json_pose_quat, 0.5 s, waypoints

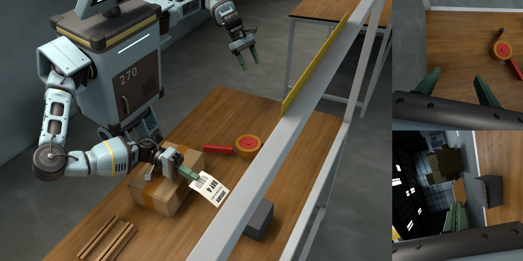R 532 -243 189, 99 1 -16, -16 0 -99, 0. L 404 391 253, 53 -14 -84, -26 -97 0, 70. Base. Camera 985 -752 967, -49 59 -65, 82 57 -10
{"right": {"position": [0.532, -0.243, 0.189], "rotation": [0.463, -0.540, 0.536, -0.455], "gripper": 0.000}, "left": {"position": [0.404, 0.391, 0.253], "rotation": [0.035, 0.951, -0.126, 0.281], "gripper": 0.070}, "base": [0.000, 0.000, 0.000]}

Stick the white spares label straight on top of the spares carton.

{"right": {"position": [0.531, -0.243, 0.189]}, "left": {"position": [0.403, 0.390, 0.253]}, "base": [-0.088, -0.072, -0.063]}
